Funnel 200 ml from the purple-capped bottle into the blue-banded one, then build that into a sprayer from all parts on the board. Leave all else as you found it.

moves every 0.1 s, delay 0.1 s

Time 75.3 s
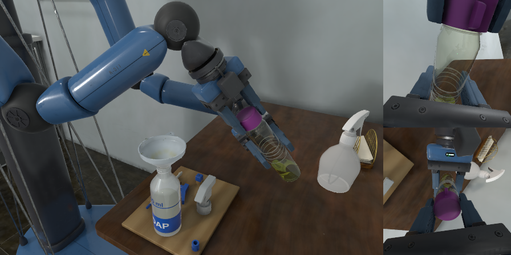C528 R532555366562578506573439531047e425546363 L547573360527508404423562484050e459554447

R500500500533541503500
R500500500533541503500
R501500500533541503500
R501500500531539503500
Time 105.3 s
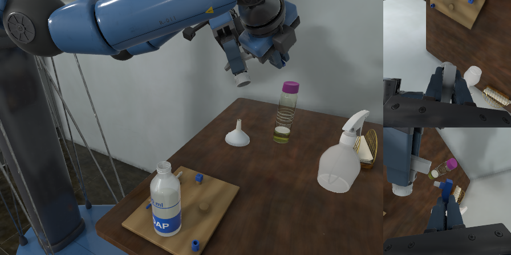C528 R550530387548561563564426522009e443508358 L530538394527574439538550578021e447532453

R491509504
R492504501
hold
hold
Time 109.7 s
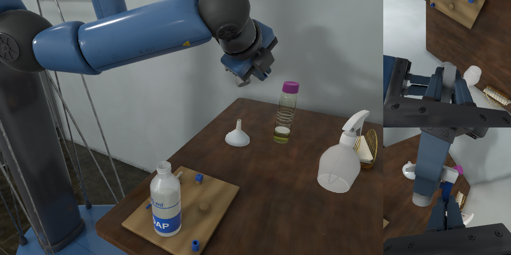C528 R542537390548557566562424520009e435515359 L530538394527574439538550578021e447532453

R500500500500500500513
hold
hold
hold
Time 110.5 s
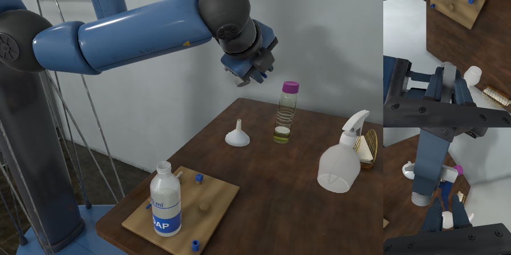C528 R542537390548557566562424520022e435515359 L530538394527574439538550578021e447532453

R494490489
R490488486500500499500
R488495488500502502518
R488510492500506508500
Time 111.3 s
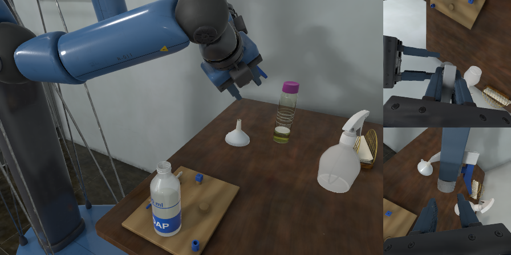C528 R531546383544568559581441507040e428520358 L530538394527574439539550578021e447532453

R475544493499517521500 L508499499503510485500
R475544493498517520500 L511499499505514480500
R476544494497517519500 L513499499506516476500
R476544494497518519500 L514499499507515475500
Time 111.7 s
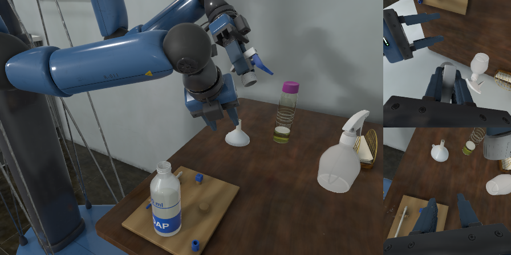C528 R520566380534581547594470484040e421523360 L534538394534570437563532571021e446532453

R475543493496519518500 L513499499508514475500
R476542493495519517500 L513498499509514475500
R478538494495516514500 L513498499510514475500
R483529495496512511500 L513498499511513475500
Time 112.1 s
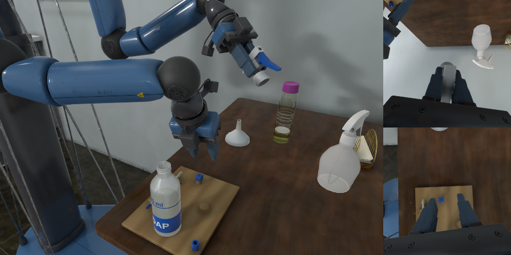C528 R509585377522591534591494458040e417525361 L540537393546562437583496556021e444532454

R490517497498508507500 L512499499512513475500
R496506499 L512499500512512476500
L511499500511510479500
L509499500509507483500
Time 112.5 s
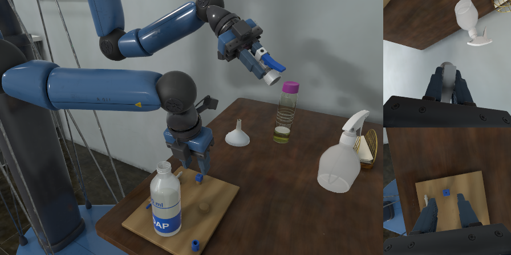C528 R505592376517594530586500450040e416526362 L546537393556554437583456535021e443532455

L505499500506504489500
hold
hold
R501508503
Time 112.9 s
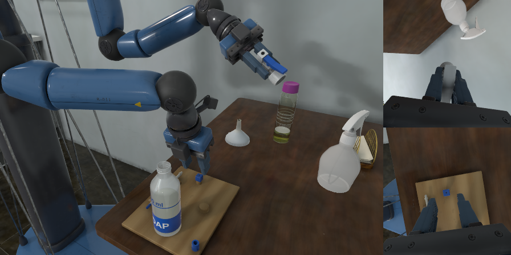C528 R505591376518594530587500450040e416526362 L548537393559551438577443527021e442532455

R502516505
R503521507499500501500 L500499500500501500500
R504522507
R502517505 L501500500
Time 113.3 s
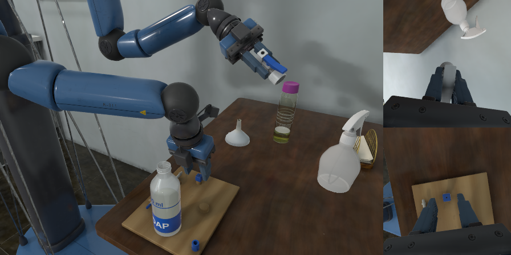C528 R506599378517594529587500450040e418525363 L548537393559551437578443526021e442532455

R501509503
R500504502
hold
hold
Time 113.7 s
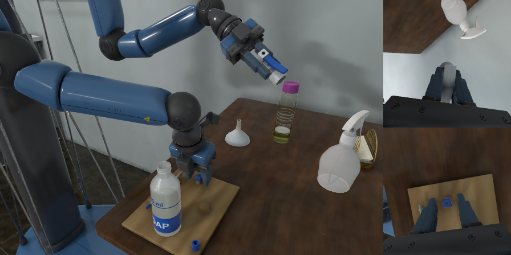C528 R507603379517594529587500450040e421523363 L548537393559551437578443526021e442532455

R500499500500500500460
hold
hold
hold
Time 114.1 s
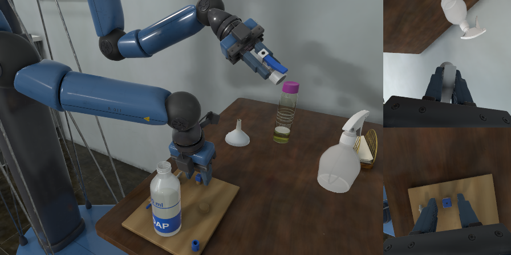C528 R507603380517594529587500450034e421524363 L548537393559551437578443526021e442532455

hold
hold
hold
hold
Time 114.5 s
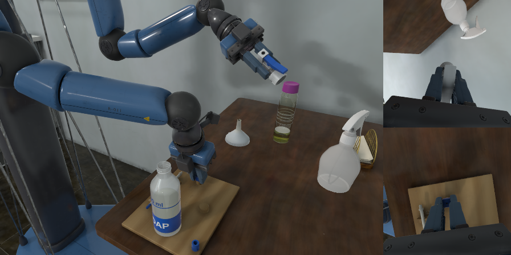C528 R507603379517594529587500450014e421523363 L548537393559551437578443526021e442532455

R500495500
R500487500
R502474500502501500500
R505462500505502500500
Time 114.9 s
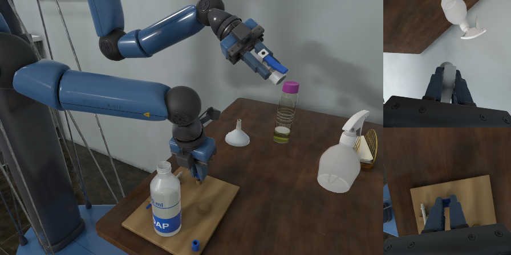C528 R507599379517594529586500450014e420524363 L548537393559551437578443526021e442532455

R511455501510505500500
R517453502514508500500
R519451502516509500500
R519451501517509499500
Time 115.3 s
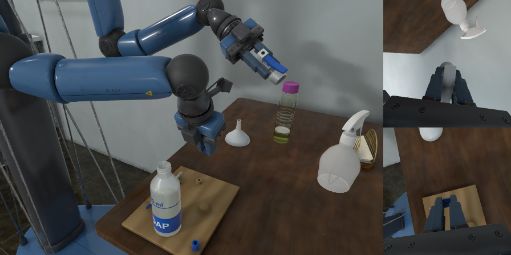C528 R513578380521588543581509443014e420524361 L548537393559551437578443526021e442532455

R520451501517509499500
R520451501516508500500
R520450501516508500500
R520450501517509499500
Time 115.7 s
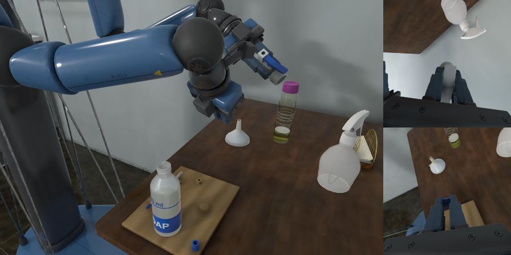C528 R522556380529575560573523436014e426521357 L548537393559551437578443526021e442532455

R520450501517509499500
R520450500516509499500
R520450500516509499500
R519452501516509500500
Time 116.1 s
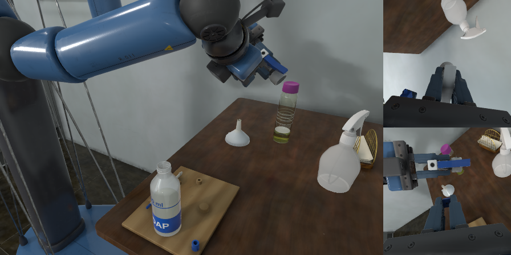C528 R531534380539557572564539434014e431517354 L548537393559551437578443526021e442532455

R518462505514508500500
R517475510511506499500
R511492512507503499500
R505503510
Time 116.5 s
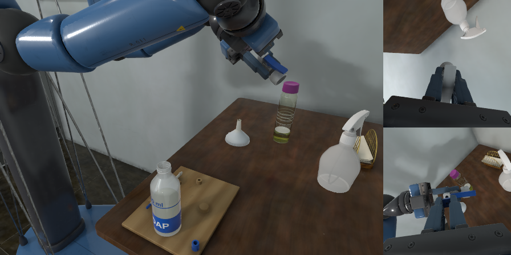C528 R539519383547542577558551437014e435514353 L548537392559551437578443526021e442532455

R501504506
hold
hold
hold
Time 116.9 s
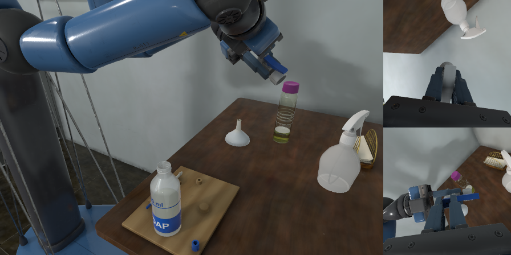C528 R539521385548541578558552437014e435514354 L548537393559551437578443526021e442532455

R500503502
R501505504
R501506506
R501506507
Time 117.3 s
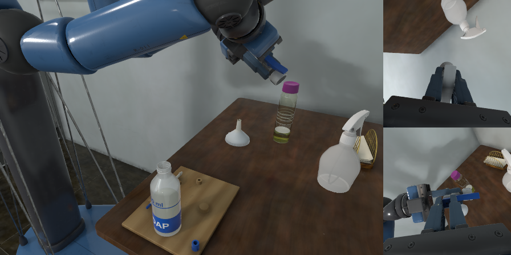C528 R540522386547541578558552437014e435515354 L548537393559551437578443526021e442532455

R501505506
R501504505
R501505505
R502507507
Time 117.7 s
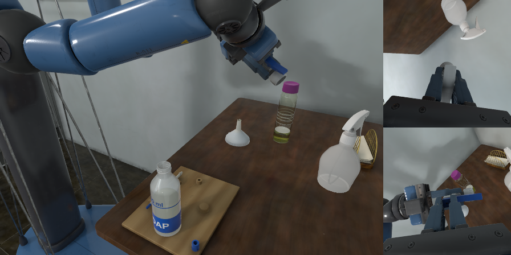C528 R540524389548541578558552437014e435515355 L548537393559551438578443526021e442532455

R502507508499500500500
R502507507
R501506507
hold
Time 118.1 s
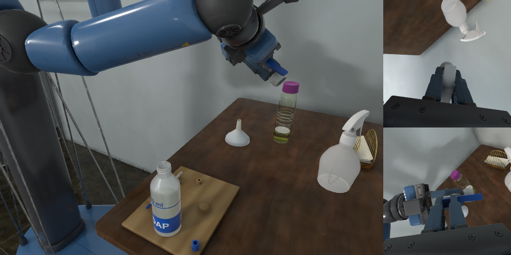C528 R541525390548541578558551437014e435515356 L549538394559552438578443527021e442532455

hold
R501506507
R502508509
R502509510
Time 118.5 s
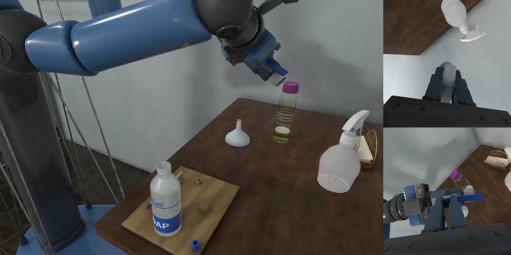C528 R541526390548541577558551437014e435515356 L549538394559552438578443527021e442532455

R502509510
hold
hold
R500504505
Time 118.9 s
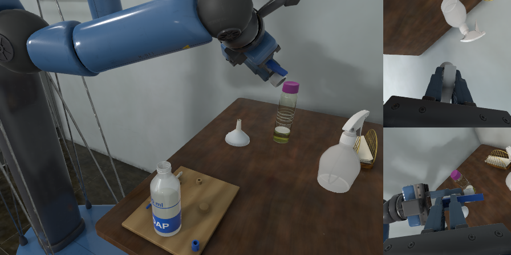C528 R541526391548541578558551437014e435515356 L549538394559552438578443526021e442532455

R499501502
R499499499
R498497496
R498497496
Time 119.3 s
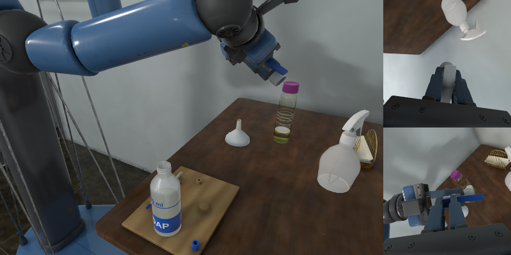C528 R541525390548541577558551437014e435515356 L548537393559551438578443526021e442532455

R499498497
hold
hold
R500500500
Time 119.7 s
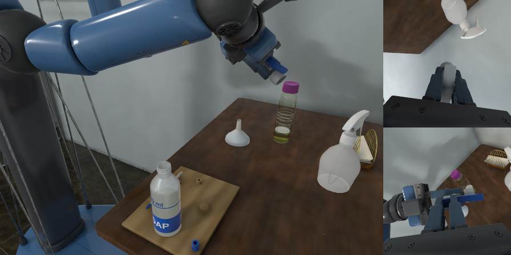C528 R540525389548541578558551437014e435515356 L548537392559551437578443526021e442532455

hold
hold
hold
hold
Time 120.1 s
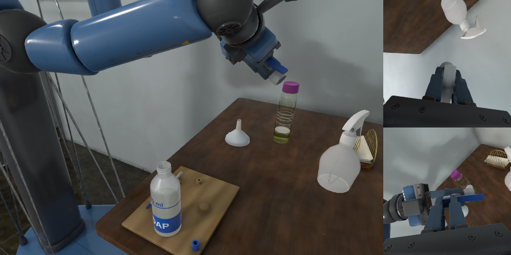C528 R540525389548542577558551437014e435515356 L548537392559551437578443526021e442532455

hold
hold
hold
R500500500500500500515
